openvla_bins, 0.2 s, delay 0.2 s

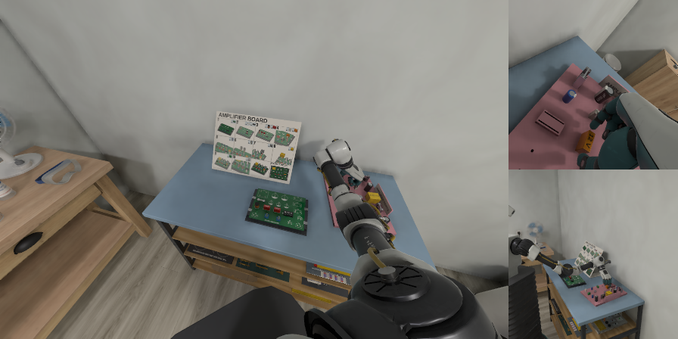R 436 67 803, -1 73 68, 99 10 -10, 23, tips 15 20 124, 15 73 126, 6 43 74, -10 40 66, -21 39 60. Base. Head -26 41. Camera 636, 1 -73 -68

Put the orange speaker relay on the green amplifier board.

128 128 128 128 128 128 48 128 132 128 127 124 128 128 128 128 128 128 128 128 128 128 128 128 128 128 128
